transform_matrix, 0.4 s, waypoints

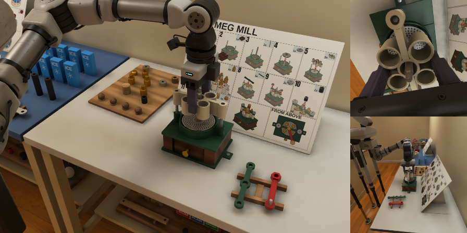R 589 -357 150, 0 0 -100, 99 -17 0, 64. Base. Camera -114 -543 645, 75 27 -60, 33 -95 -1
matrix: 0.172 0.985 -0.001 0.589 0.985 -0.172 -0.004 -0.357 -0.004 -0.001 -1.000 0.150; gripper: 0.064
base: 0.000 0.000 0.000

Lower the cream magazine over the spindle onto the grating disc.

matrix: 0.171 0.985 0.004 0.589 0.985 -0.171 0.001 -0.357 0.002 0.004 -1.000 0.119; gripper: 0.055
